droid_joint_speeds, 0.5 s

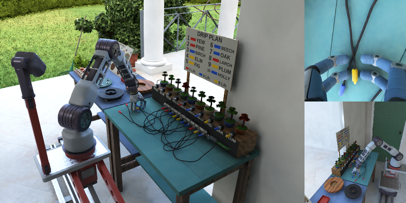R joints 58 46 99 -23 28 -140, 574 -552 2, -7 -23 -97, -21 96 -21, 21, tips 19 -19 130, 18 18 131, -18 17 129, -18 -19 131. Torso joints 408. Base. Camera -830 299 915, 73 -50 -46, -56 -83 0

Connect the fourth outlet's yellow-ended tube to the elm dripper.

[0.00, 0.00, 0.00, 0.00, 0.00, 0.00, 0.93, 0.000, 0.013, 0.000, 0.000, -0.016, -0.001, 0.000, -0.015, 0.000, 0.000, 0.016, 0.001, 0.000, 0.000, 0.000, 0.000]
